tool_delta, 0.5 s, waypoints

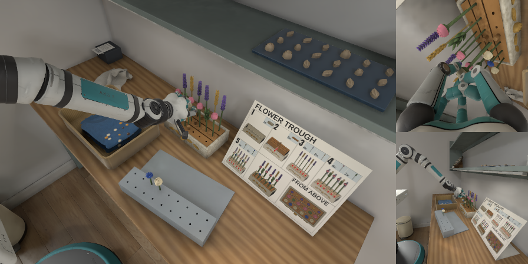R -23 609 649, 46 55 70, -83 -2 56, 24, tips 0 -16 150, -11 3 116, 13 18 146, -13 18 146, 21 7 90. Base. Camera 847, 1 76 65, 100 -2 0

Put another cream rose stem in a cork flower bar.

R504493534489502493485t500506497i498501496m497497499r502497499l499500503 B500500500
